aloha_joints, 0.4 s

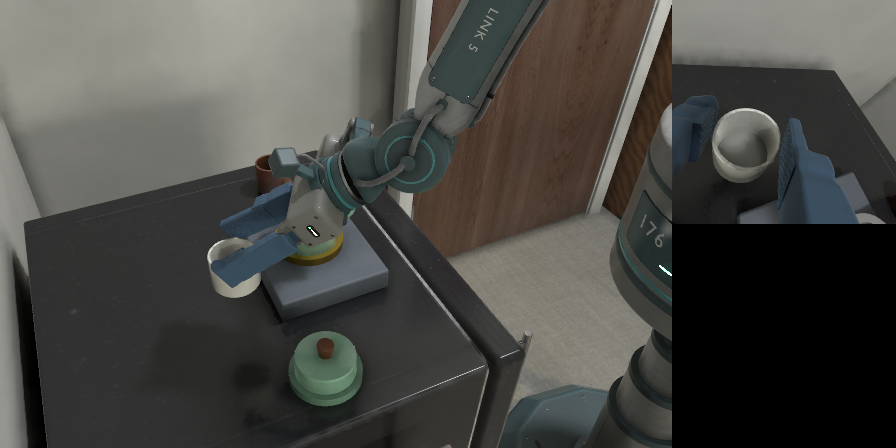R joints 1 47 108 -143 35 -24, 741 -95 148, 75 -35 -55, -37 -92 9, 58. Torso joints 287. Base. Camera 792 487 635, -23 -74 -64, -96 29 0
[0.013, 0.825, 1.877, -2.494, 0.608, -0.415, 0.65, 0.287, 0.000, 0.000, 0.000]

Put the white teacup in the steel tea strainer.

[0.095, 0.682, 2.073, -2.479, 0.660, -0.389, 0.54, 0.287, 0.000, 0.000, 0.000]
